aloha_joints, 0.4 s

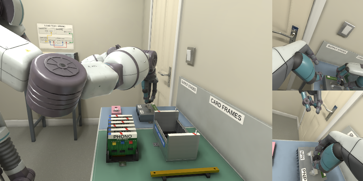R joints 66 20 -68 83 60 -59 1, 729 109 98, -1 0 -100, 57 82 0, 18, tips 22 38 153, 34 76 155, 8 78 155. L joints 23 22 12 101 58 -69 30, 713 303 184, 20 -79 -57, -97 -25 1, 16, tips 21 -33 153, 23 -84 155, 9 -54 93. Torso joints 568. Base. Camera 531 -760 407, 14 95 -28, 99 -14 4
[0.398, 0.378, 0.205, 1.756, 1.011, -1.213, 0.529, 0.14, 0.021, -0.033, 0.153, 0.023, -0.084, 0.155, 0.009, -0.054, 0.093, 1.159, 0.352, -1.193, 1.446, 1.051, -1.026, 0.017, 0.15, 0.022, 0.038, 0.153, 0.034, 0.076, 0.155, 0.008, 0.078, 0.155, 0.568, 0.000, 0.000, 0.000]

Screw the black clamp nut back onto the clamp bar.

[0.398, 0.378, 0.205, 1.756, 1.011, -1.213, 0.529, 0.14, 0.021, -0.032, 0.153, 0.023, -0.083, 0.154, 0.009, -0.055, 0.093, 1.145, 0.362, -1.195, 1.468, 1.015, -1.000, 0.029, 0.03, 0.023, 0.052, 0.149, 0.033, 0.070, 0.153, 0.008, 0.070, 0.152, 0.568, 0.000, 0.000, 0.000]
